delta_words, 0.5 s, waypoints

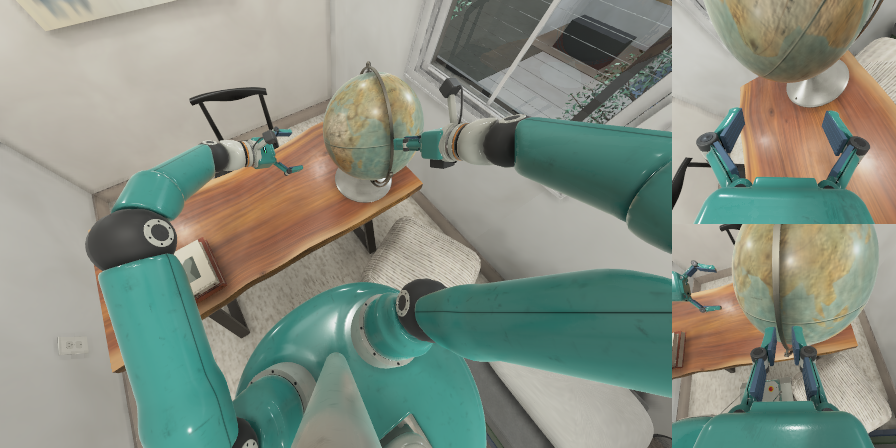R 163 391 407, -42 63 65, 89 15 43, 20. L -121 507 496, 75 43 51, 29 48 -83, 96. Camera 1497, 0 90 44, 100 0 0

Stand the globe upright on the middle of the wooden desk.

R right 57 up 33 away 41 tipnear 14 cw 10 tipleft 25 open 50 L right 17 down 6 tipnear 3 ccw 1 tipright 4
